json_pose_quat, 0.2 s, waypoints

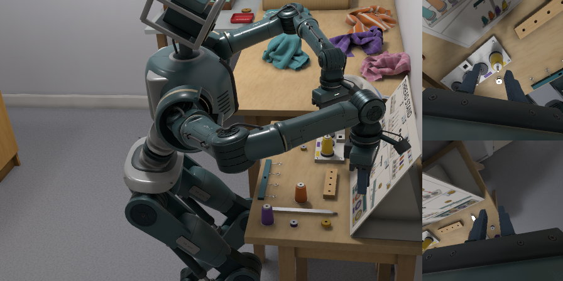R 478 -419 203, 1 0 -100, -33 -94 -1, 22. L 445 14 123, 1 -2 -100, -85 -53 0, 46. Base. Camera 290 -1539 1021, -12 85 -52, 99 8 -9
{"right": {"position": [0.478, -0.419, 0.203], "rotation": [0.002, -0.986, 0.168, -0.003], "gripper": 0.022}, "left": {"position": [0.445, 0.014, 0.123], "rotation": [0.007, 0.874, -0.485, 0.011], "gripper": 0.046}, "base": [0.000, 0.000, 0.000]}

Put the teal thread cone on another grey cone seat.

{"right": {"position": [0.478, -0.419, 0.204]}, "left": {"position": [0.523, 0.041, 0.163], "rotation": [0.027, 0.875, -0.481, 0.057]}}
